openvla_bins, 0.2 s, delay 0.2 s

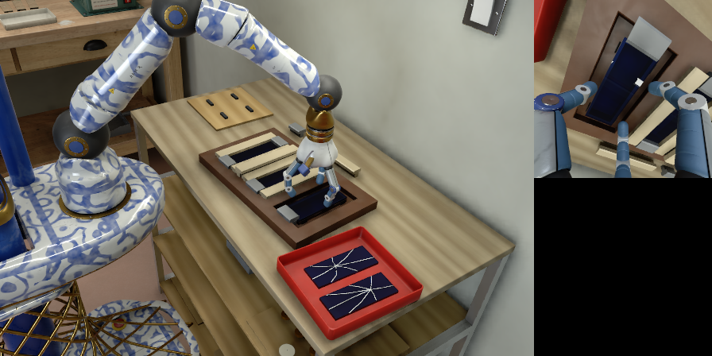R 109 29 1145, -3 81 59, -59 -49 64, 81, tips 0 -49 146, 42 24 147, -41 24 147. Base. Camera 1592, 3 -80 -59

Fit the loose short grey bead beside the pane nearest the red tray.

127 104 141 128 128 128 99 128 133 122 126 127 125 130 127 125 128 128 128
